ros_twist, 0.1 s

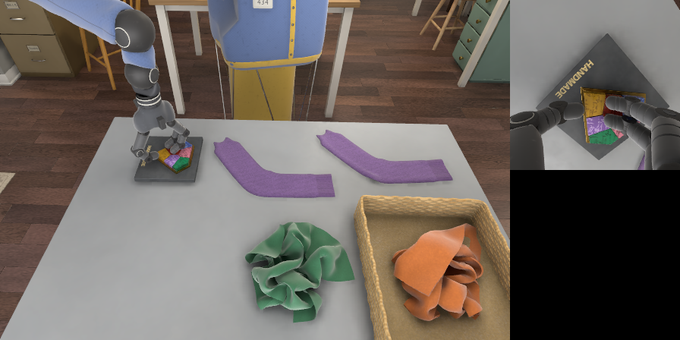R 576 -417 32, 1 0 -100, -53 85 0, 30, tips 0 -27 159, 15 25 160, -15 26 160. Camera 1331 -264 726, -68 10 -73, 15 99 0

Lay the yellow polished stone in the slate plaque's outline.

twist: {linear: {x: 0.002, y: 0.001, z: 0.103}, angular: {x: 0.00, y: 0.00, z: 0.00}}
gripper: {position: 0.037}
thumb: {thumb_x: 0.000, thumb_y: -0.050, thumb_z: 0.002}
index: {index_x: 0.000, index_y: 0.052, index_z: 0.001}
middle: {middle_x: 0.000, middle_y: 0.048, middle_z: 0.001}
